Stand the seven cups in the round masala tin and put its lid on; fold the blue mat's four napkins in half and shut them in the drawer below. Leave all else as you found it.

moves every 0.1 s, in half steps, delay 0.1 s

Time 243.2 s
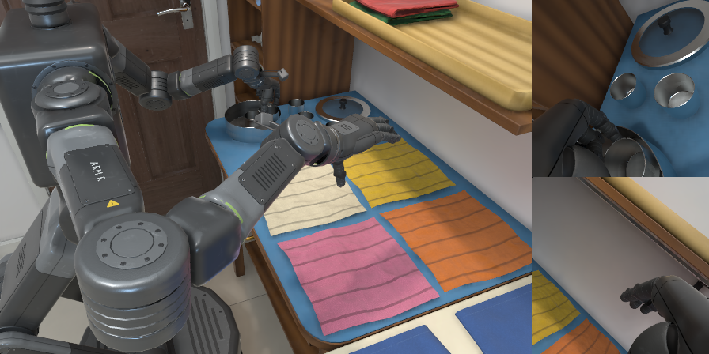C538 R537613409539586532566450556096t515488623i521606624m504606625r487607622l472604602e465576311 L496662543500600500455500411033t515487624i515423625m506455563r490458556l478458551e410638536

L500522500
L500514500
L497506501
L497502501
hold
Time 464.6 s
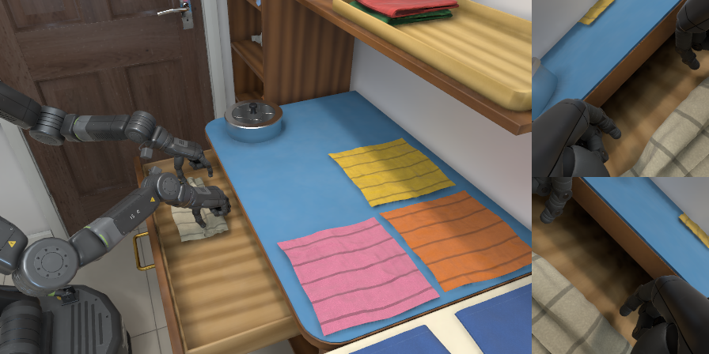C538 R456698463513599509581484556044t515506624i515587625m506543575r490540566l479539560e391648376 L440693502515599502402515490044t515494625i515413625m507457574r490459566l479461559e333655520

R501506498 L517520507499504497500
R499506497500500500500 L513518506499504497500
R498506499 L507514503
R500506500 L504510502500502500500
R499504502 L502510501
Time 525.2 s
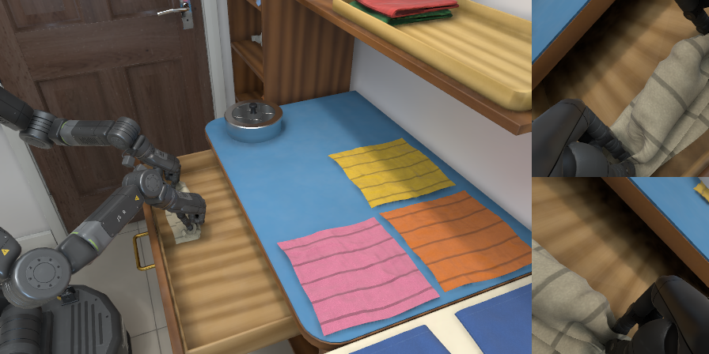C538 R441701457500600500586500551000t515539626i517552626m506545563r490543556l478542551e388650372 L417701498494600499401494486000t515461625i516447626m506455563r490457556l478458551e322659521

hold
R499492497
R497486497
R497480497
R494474498 L498498499
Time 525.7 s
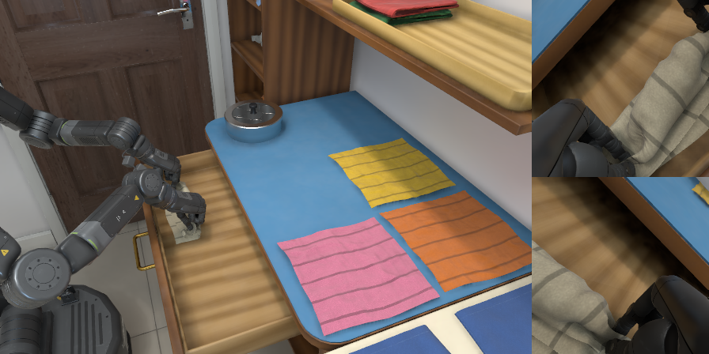C538 R441699457500600500586500551000t515539626i517552626m506545563r490543556l478542551e388649371 L418701498494600499401494486000t515461625i516447626m506455563r490457556l478458551e322659521

R494472498
R493472497
R492476494499500502500
R490480493
R488484493498500504500
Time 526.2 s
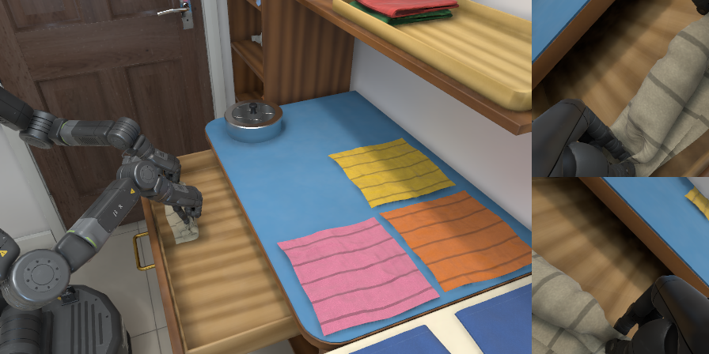C538 R439692456499600499586501551000t515539626i517552626m506545563r490543556l478542551e389648370 L418701498494600499401494486000t515461625i516447626m506455563r490457556l478458551e322659521

R486484492498500506500
R486486492
R485488494498500504500
R483494493496500505500
R484496491
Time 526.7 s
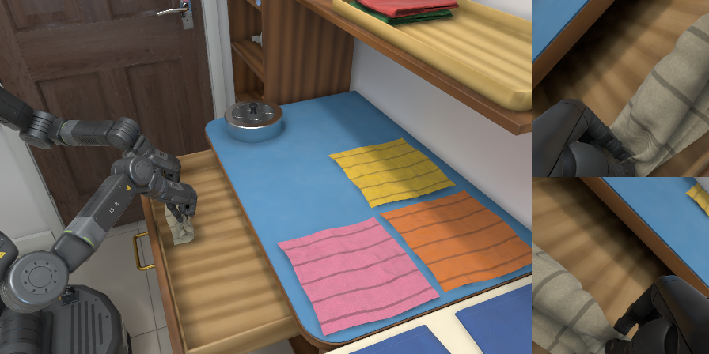C538 R435690454495600497586505550000t515539625i517552626m506545563r490543556l478542551e390647368 L417701498494600499401494486000t515461625i516447626m506455563r490457556l478458551e322659521

R484498491498500504500
R484500491498500504500
R487502494e501496492
R489504495499500502500
R494506498
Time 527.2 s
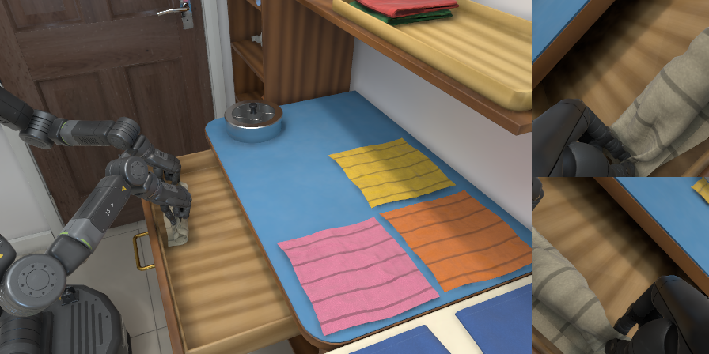C538 R432690452493600496586508550000t515539625i517552626m506545563r490543556l478542551e389647366 L418701498494600499401494486000t515461625i516447626m506455563r490457556l478458551e322659521

R496510498
R498512499
R500510500
R504510502
R506510502
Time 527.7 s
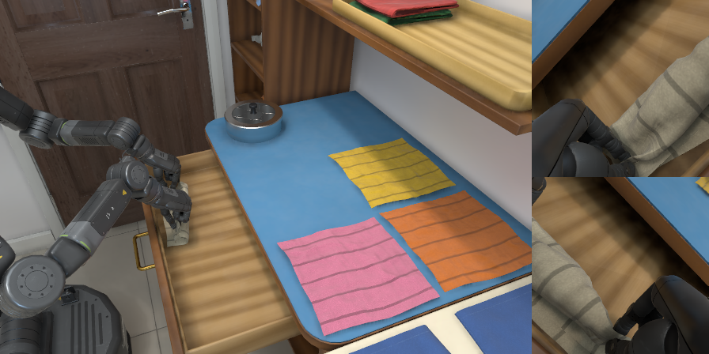C538 R432694452493600496586508550000t515539625i517552626m506545563r490543556l478542551e388648366 L418701498494600499401494486000t515461625i516447626m506455563r490457556l478458551e322659521

R506512502
R506510502
R506510502
R506510502501500498500
R504510502
